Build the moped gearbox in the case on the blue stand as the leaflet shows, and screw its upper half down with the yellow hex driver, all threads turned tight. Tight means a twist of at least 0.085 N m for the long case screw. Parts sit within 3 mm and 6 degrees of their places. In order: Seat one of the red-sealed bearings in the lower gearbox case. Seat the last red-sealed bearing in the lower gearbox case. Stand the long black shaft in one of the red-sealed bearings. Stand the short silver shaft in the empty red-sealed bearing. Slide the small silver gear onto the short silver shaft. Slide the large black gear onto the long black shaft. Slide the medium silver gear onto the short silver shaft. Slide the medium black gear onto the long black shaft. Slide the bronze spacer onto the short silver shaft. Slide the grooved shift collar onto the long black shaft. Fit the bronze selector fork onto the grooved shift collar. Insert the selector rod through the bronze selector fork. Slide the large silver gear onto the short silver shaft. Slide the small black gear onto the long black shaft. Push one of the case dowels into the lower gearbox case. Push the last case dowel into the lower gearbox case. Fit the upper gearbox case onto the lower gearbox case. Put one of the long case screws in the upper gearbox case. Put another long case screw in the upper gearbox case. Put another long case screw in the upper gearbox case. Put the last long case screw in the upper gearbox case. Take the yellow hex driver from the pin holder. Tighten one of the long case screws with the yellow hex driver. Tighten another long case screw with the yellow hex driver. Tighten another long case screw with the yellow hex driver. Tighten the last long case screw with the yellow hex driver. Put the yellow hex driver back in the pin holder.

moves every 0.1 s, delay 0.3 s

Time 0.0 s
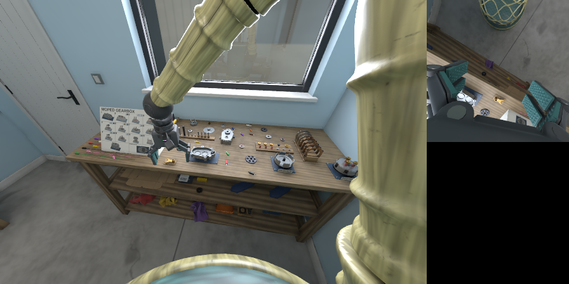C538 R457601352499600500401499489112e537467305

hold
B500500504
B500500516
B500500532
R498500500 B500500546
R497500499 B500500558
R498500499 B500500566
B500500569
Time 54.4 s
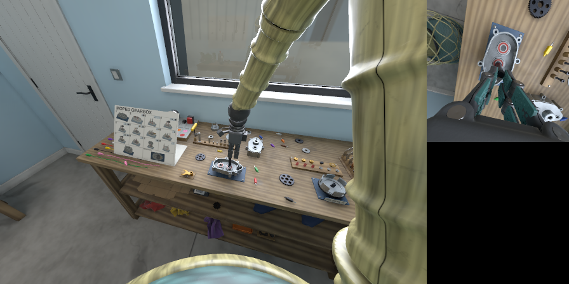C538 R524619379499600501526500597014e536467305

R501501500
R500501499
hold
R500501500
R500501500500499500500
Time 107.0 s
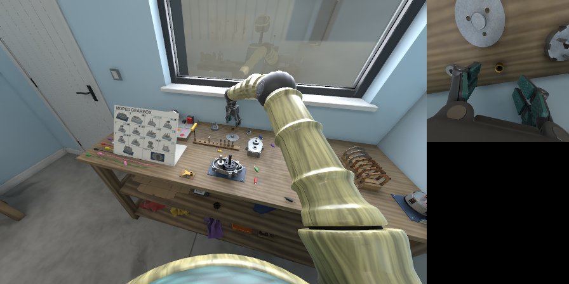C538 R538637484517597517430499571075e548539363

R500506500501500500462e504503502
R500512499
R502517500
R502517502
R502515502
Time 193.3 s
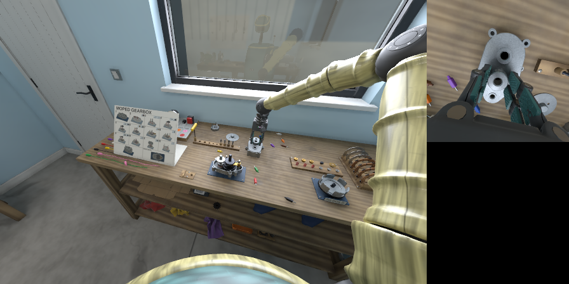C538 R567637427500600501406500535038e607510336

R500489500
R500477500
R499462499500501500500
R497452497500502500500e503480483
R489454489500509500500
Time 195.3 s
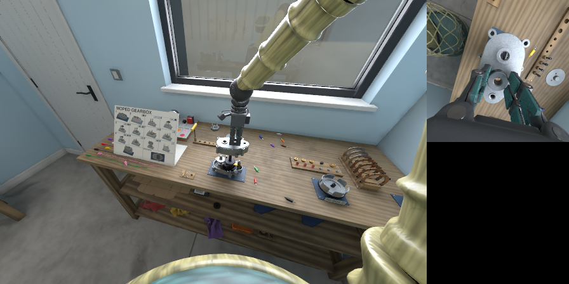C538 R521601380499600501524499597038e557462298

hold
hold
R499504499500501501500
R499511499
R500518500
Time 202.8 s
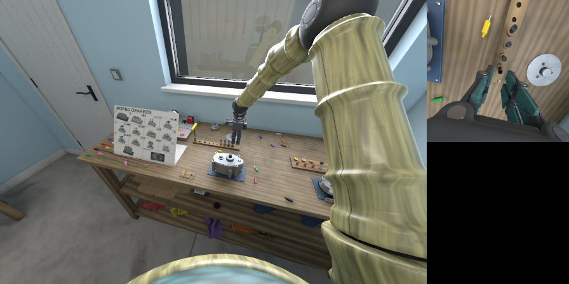C538 R535636427499600501527499596026e557496340

hold
R500499499500500500474
hold
R500500500
Re504501501
hold
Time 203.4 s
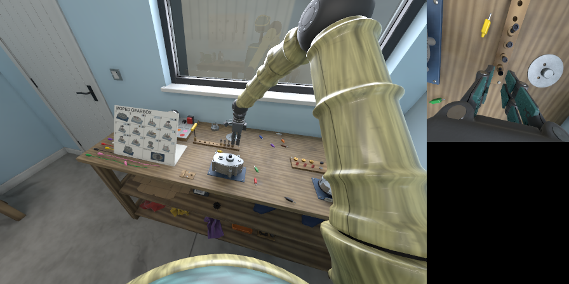C538 R535636427499600501527499596009e557496341

hold
hold
hold
R500495500
R500486500
R499474499
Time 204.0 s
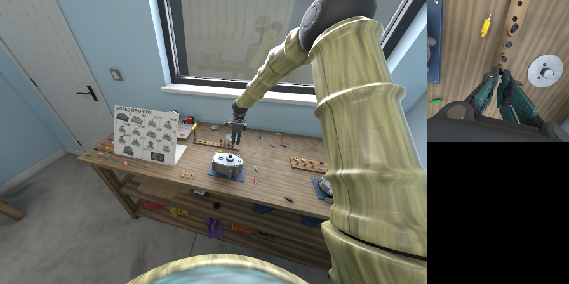C538 R535637427499600501527499596009e558497341

R499464498
R500460492e505477479
R500465480e507474475
R500473467e506472471
R500481457e504471468
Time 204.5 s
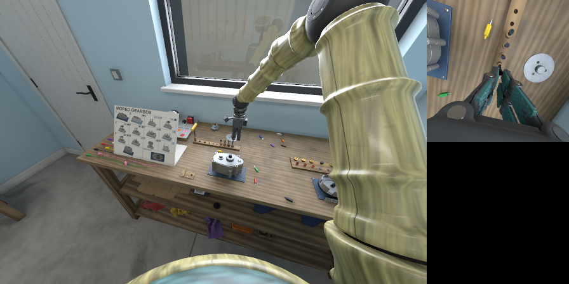C538 R535624426499600501527499596009e559489334

R499485451e503472466
R499487450e503473465
R500490451e503476467
R500494452e502479470
R499499461e501485477
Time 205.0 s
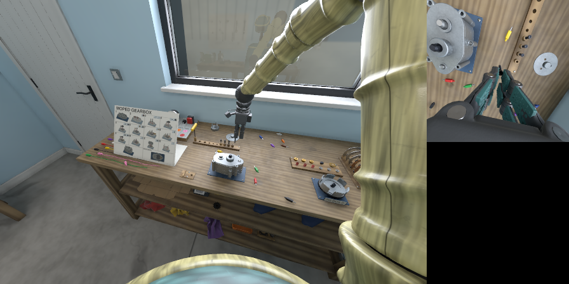C538 R535612405499600502527498596009e561473316

R499504473
R500506485
hold
hold
R499499500
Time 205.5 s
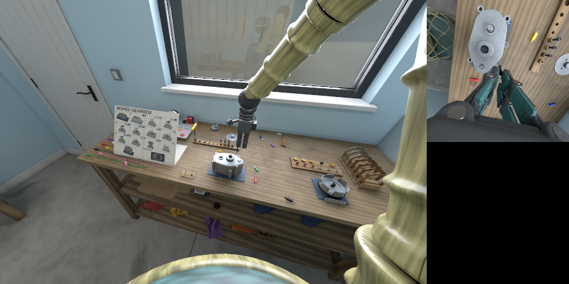C538 R534611385499600502527499596009e561466306

hold
hold
R500500500
R502501499
R503503499
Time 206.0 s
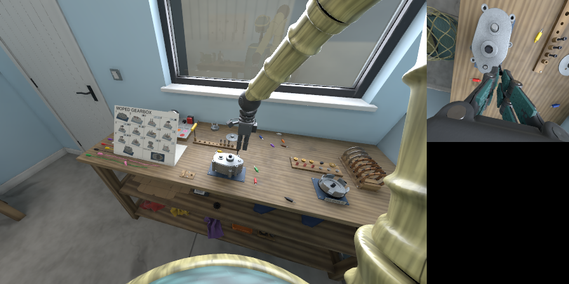C538 R534611385499600501527499596009e561466305

R504504499
R503504499
R501505499
R500505499
R500505499
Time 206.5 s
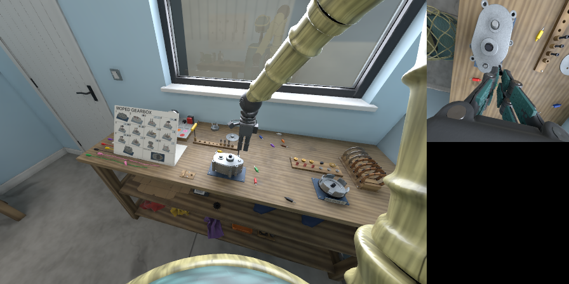C538 R536613384499600501527499596009e561466306

R500506500
R500506500
R499505500
R499505500
R500505500
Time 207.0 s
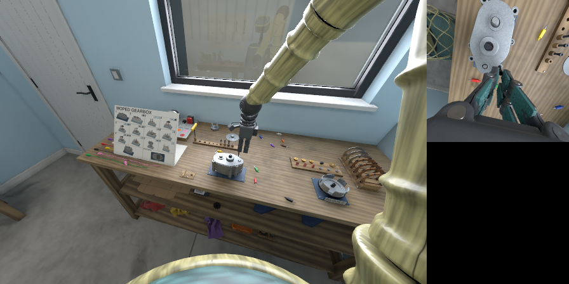C538 R536616384499600501527499596009e561468308

R500505500
R500505499
R500506499
R499506500
R499506500
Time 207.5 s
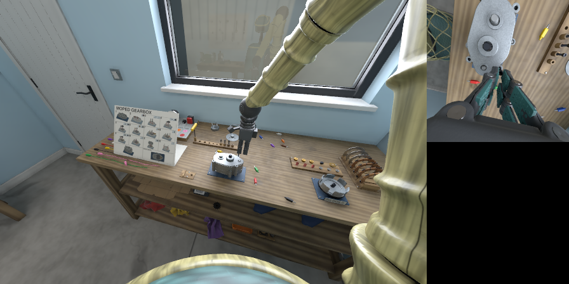C538 R536619384499600501527499596009e560469310

R500505500
R500505500
R500505500e503503504
R499505500
R500505500
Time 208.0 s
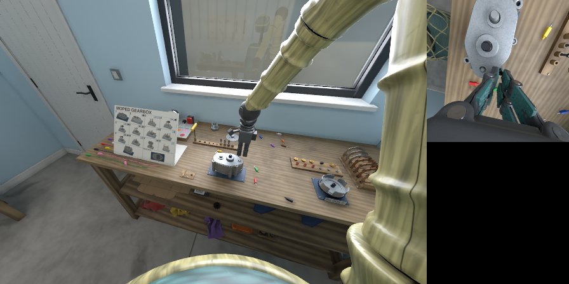C538 R536622384499600501527499596009e559470312

R500506499
hold
R499502500
R500500500
hold
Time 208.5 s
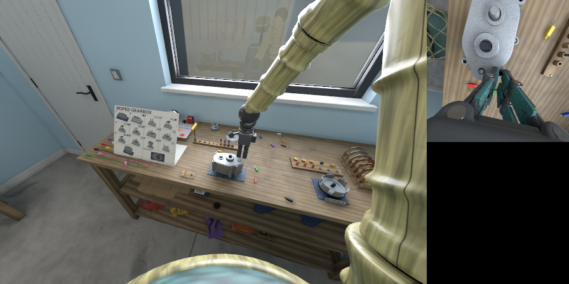C538 R536625384499600501527499596008e559471314

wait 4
R500500500500500500517
hold
hold
hold
R499495500
R499486501
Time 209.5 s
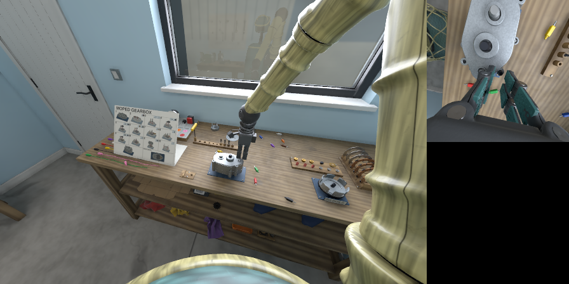C538 R536625384499600501527499596026e559471314

R498483508
R495488523
R493497539e499514519
R492506548e498521529
R491511551e495526533
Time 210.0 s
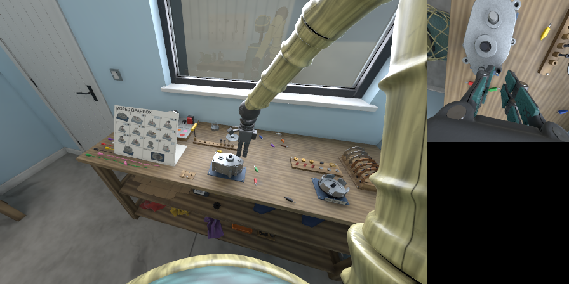C538 R535619389499600501527499596026e559471313

R490513550e492529534
R490515549e492530533
R491516548e492531532
R493516541
R495515527
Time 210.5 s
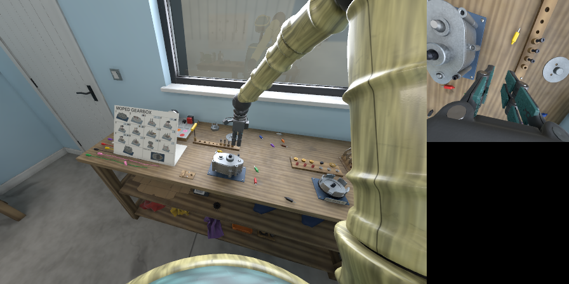C538 R531625415499600500527500596026e557485330

R496511514
R498505505
hold
hold
R500505499
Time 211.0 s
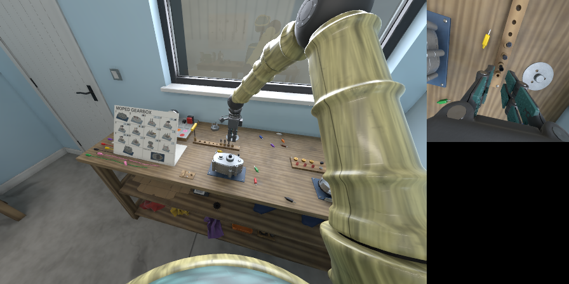C538 R528631429499600501527500596026e554495340

R500510499
R500511500
R500509500501500500500
R500505500
hold
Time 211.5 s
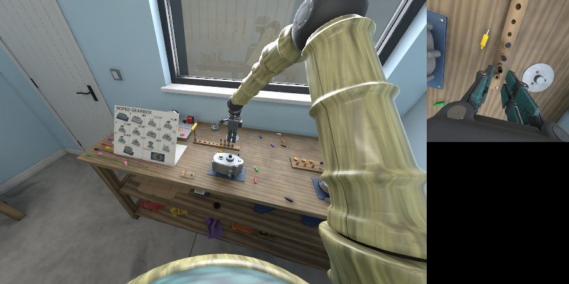C538 R529635428499600501527499596026e553497341

hold
R500500500500500500474
hold
hold
hold
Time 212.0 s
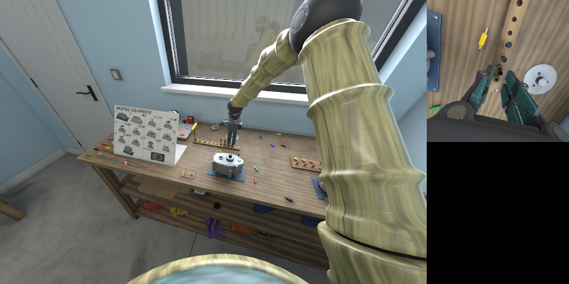C538 R529636429499600502527498596026e553497342

hold
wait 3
R500495499
R500486499
R499473499e506488490
R499462499
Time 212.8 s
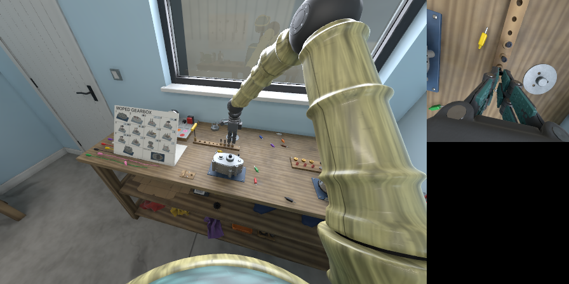C538 R529636429499600502527498596009e553497341

R501461493
R503464482
R505472469
R508479459e512471469
R511485453
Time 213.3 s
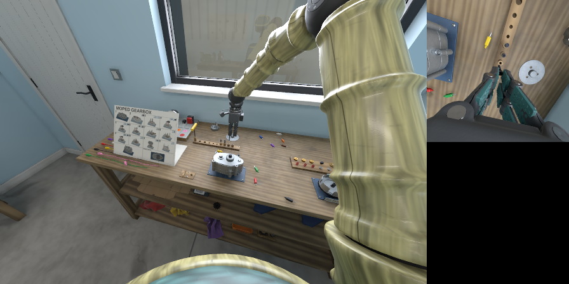C538 R529618425499600502527498596009e556486332

R512486452
R511487452
R510488451e512477466
R506492451e511480467
R501497450499499500500
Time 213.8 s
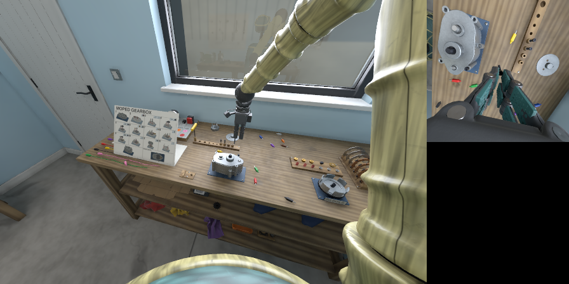C538 R534609400499600503527498596009e561471313

R494501452
R486504456
R485507464
R489509476e494497495
R494508487e500500501
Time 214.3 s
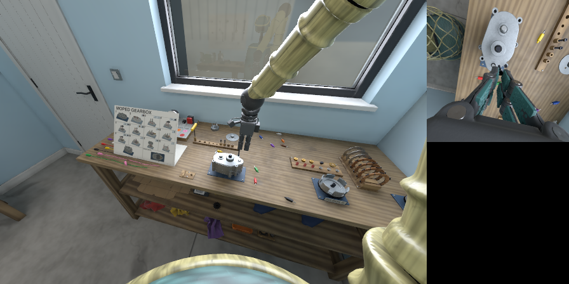C538 R533608374499600502526498597009e560461296

R498505495e501501502
Re501501501
hold
hold
R501500500
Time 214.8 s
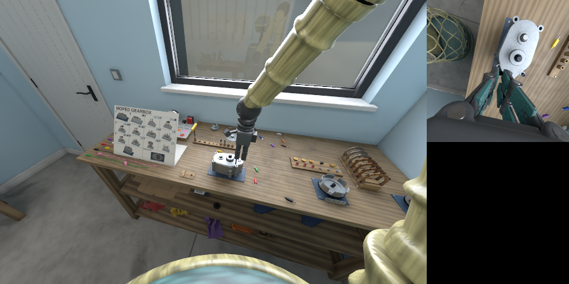C538 R530611367499600502526499597009e558460295

R502502500
R503503499
R504504499
R503505499
R501505500
R499505500
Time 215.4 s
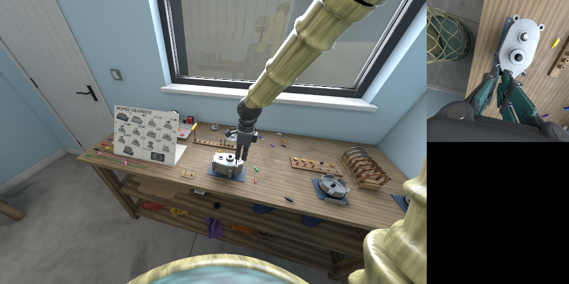C538 R531612367499600502526499597009e559460295

R499506500
R500506500
R500505500
R500505499
R500505499
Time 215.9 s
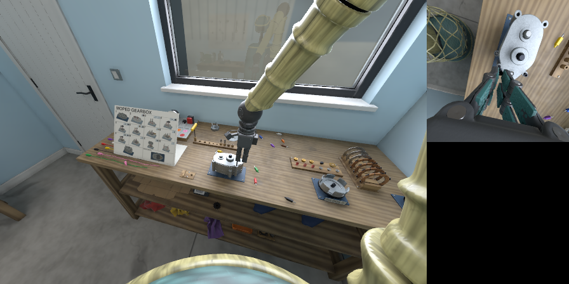C538 R531615367499600502526499597009e558462298

R499505500
R499506500
R500506500
R500505500
R500505500
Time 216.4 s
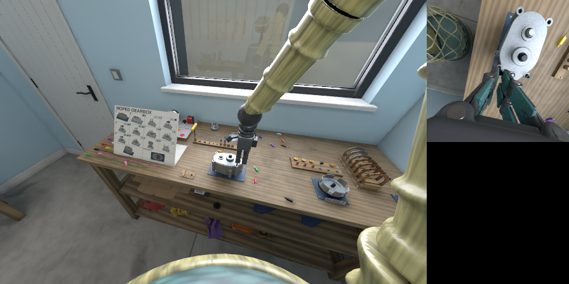C538 R531618367499600502526499597009e557463300

R500505500
R499505500
R499505500
R500506499
R500506499
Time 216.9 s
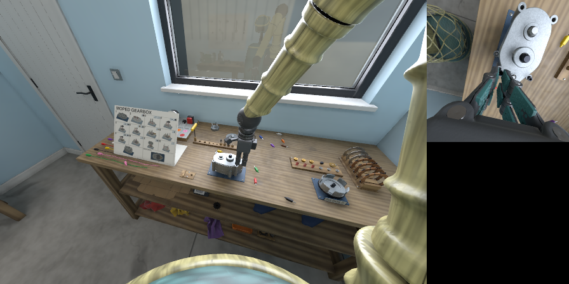C538 R531621367499600502526499597009e556464302

R500505500
R500505500
R499503500
hold
hold
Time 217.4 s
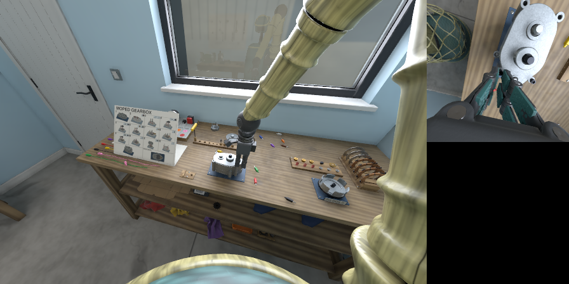C538 R531624367499600502526499597009e554465305

R500500501500500500517
hold
hold
hold
R499497499
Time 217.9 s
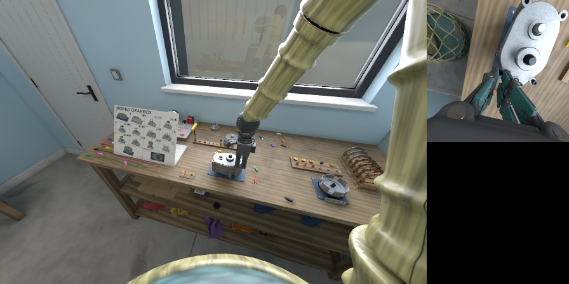C538 R531625367499600502526499597020e554466305

R499488500
R499480505e511494489
R497478517e511498495
R495481531e505503505
R493488544
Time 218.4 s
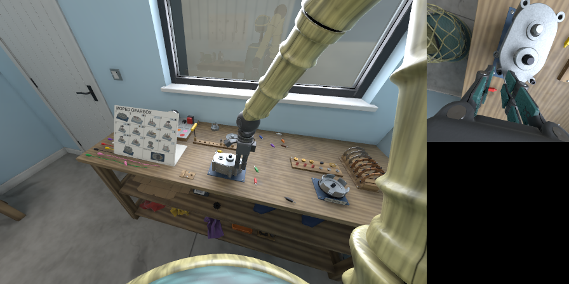C538 R531622367499600502526499597026e556464302

R492496548
R493504549
R493510549e496524535
R492515549e497528536
R492518549
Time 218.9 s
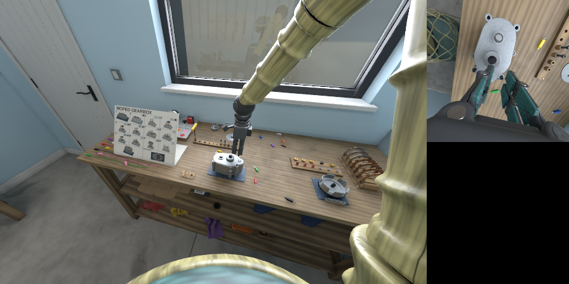C538 R528615390499600501526499597026e556470312

R492518548
R492517547
R493517545e494531532
R494517540501501500500
R496516528
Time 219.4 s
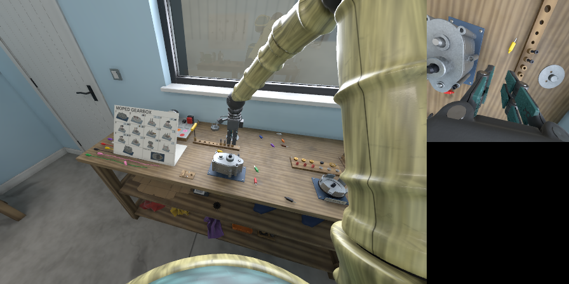C538 R524624417499600501526500597026e552486331

R496513516
R498506506
hold
hold
hold
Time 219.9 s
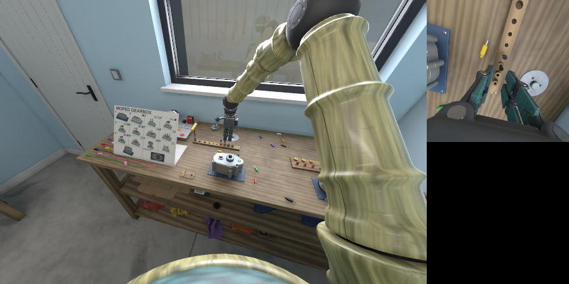C538 R522632430499600501527499596026e550497341

R500505500
R500510500
R500512500
R500510499
R500506499
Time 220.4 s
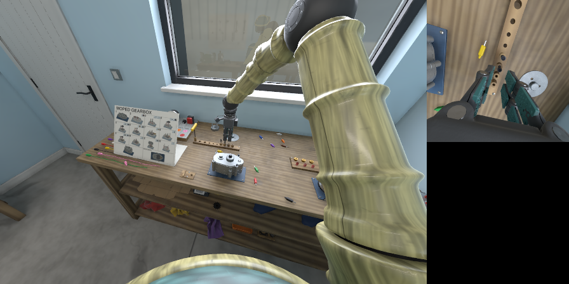C538 R522634430499600502527499596026e549498342

hold
hold
hold
R499499500500500500474
hold
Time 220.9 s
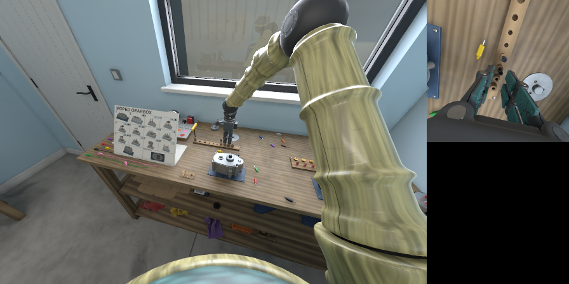C538 R522636430499600501527499596026e549499343

hold
hold
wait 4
R500495500
R500486500
R500475499e507488491
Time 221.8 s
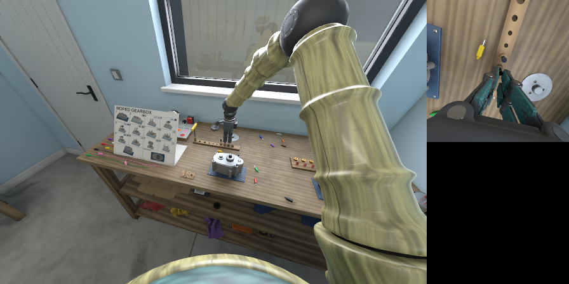C538 R522636430499600501527499596009e549499343

R500465498
R497461493500501500500
R492465482499503500500
R488472471499506500500
R485479461500509500500e491472470
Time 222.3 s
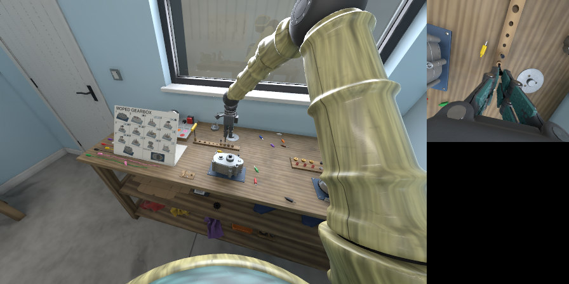C538 R522622429499600502528499596009e550491336

R484484456500510500500e488472468
R483486454499510500500e485473467
R482486454499511501500
R482487454499511501500
R483489454499510500500
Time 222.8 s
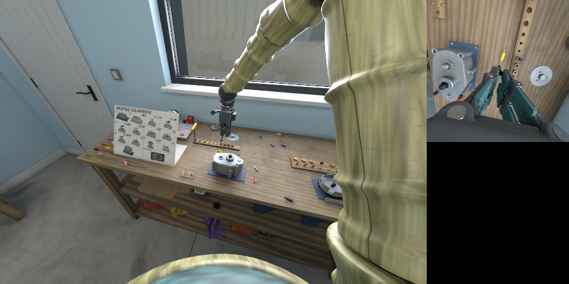C538 R514611409499600502542499591009e544476320

R482492453499510500500e482481466
R482497455499510500500e484484469
R485502459499509500500e484488474
R489508469499507500500e486494484
R493514484e492501498
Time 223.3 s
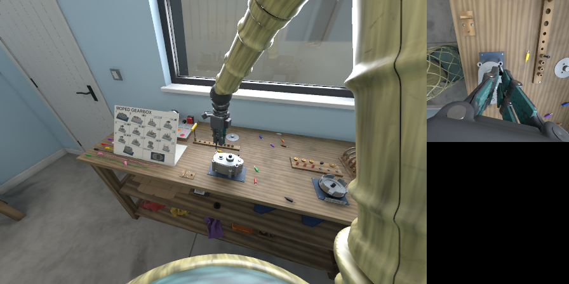C538 R503606382499600502561499580009e534465301

R497514495
R500507500500501501500
hold
hold
hold
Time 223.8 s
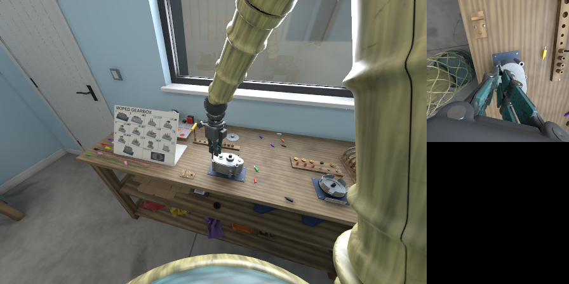C538 R501611375499600501565500576009e530464298

R500502500
R502503499
R503503497
R503503498
R502504499500500499500
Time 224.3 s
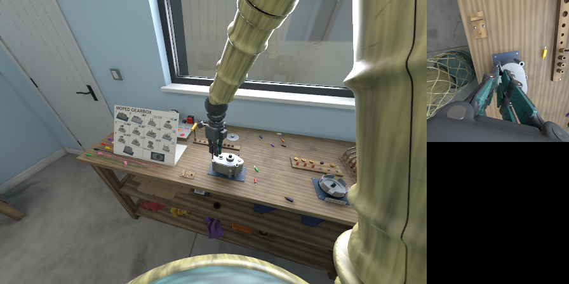C538 R501611375498600501565500576009e530464298

R501505500
R499506500
R499506500
R500506500
R500505500
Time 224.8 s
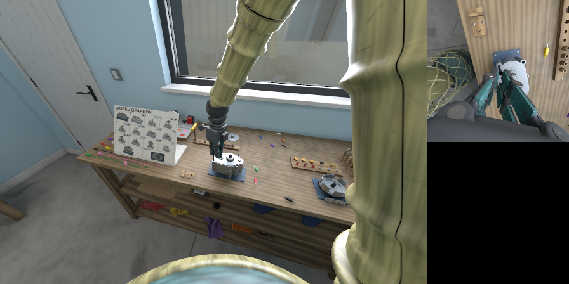C538 R502614374499600501565499576009e529465300

R500505500
R500505500
R500505500
R500505500
R500506499
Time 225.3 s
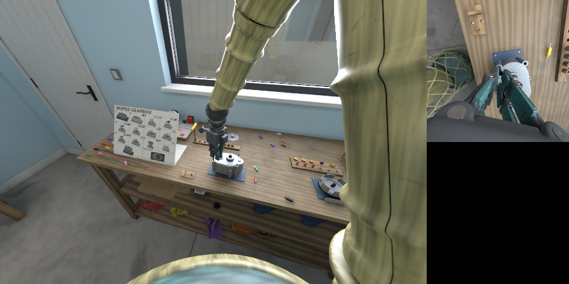C538 R502617374499600501565499576009e528466302

R500506499
R500506500
R499505500
R499505500
R500505500
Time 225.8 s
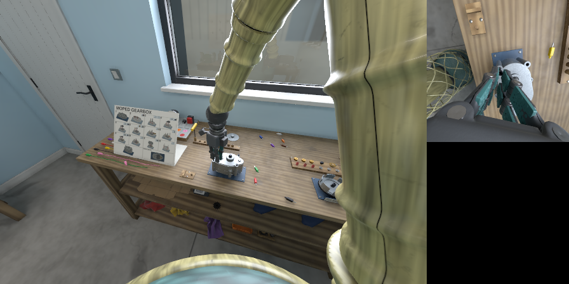C538 R502620374499600501565499576009e527467304

R500505500
R500506500
R500506500
R500505500
R500503500
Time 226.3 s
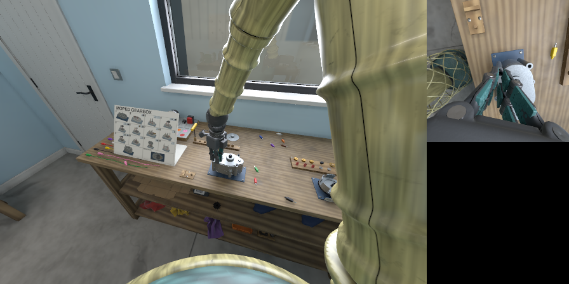C538 R502623374499600501565499576009e526469306

R500500500
hold
hold
hold
hold
